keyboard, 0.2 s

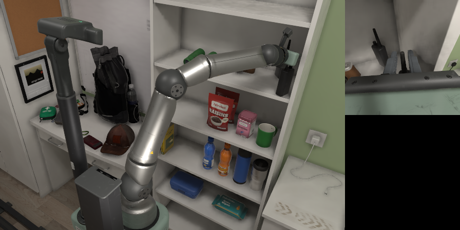R 495 406 1099, 72 24 66, 67 0 -74, 23. Base. Camera 1162, 1 54 84, 100 -3 0

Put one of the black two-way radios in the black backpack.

> x23
